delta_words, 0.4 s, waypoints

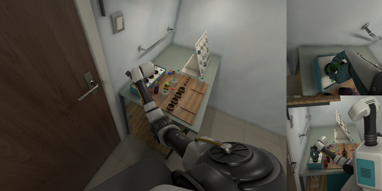R -10 534 598, -1 100 2, -22 -2 98, 26, tips 15 25 124, 24 67 125, 6 66 125, -10 42 56, -22 41 51. Base. Head -28 45. Camera 623, 2 74 67, 100 -2 0

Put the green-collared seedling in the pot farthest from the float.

R up 7 tipaway 1 open 18t500489500i500512500m500514500r500499502l501499501 B500500500
